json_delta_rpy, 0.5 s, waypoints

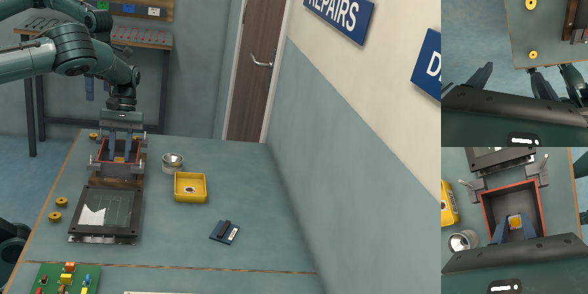R 460 -38 46, -9 -42 -90, -98 20 0, 27. L 419 213 128, 0 -1 -100, -54 -84 1, 88. Base. Camera 358 -1065 623, 31 84 -45, 95 -28 13

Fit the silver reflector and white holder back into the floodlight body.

{"right": {"position": {"x": 0.4, "y": -0.4, "z": 17.2}, "rotation": {"roll": 0.1, "pitch": 0.3, "yaw": 0.1}, "grip": 0.39}, "left": {"position": {"x": 1.2, "y": -0.3, "z": -0.1}}, "base": {"forward": 0.1, "left": 0.1, "turn_left": 0.0}}
